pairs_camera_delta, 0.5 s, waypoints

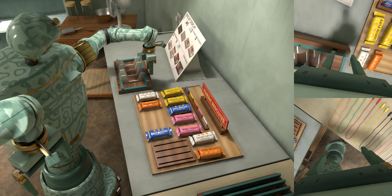R -252 192 588, 3 75 66, -46 60 -66, 110. L 17 -159 1262, 3 75 66, 22 64 -73, 49. Base. Camera 838, -3 -75 -66

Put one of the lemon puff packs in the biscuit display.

R: position x=+0 y=+0 z=+0 | L: position x=+127 y=+86 z=-38 rotation rx=-0.9 ry=-2.6 rz=-3.0 | base forward=+0 left=+0 turn_left=+0.0
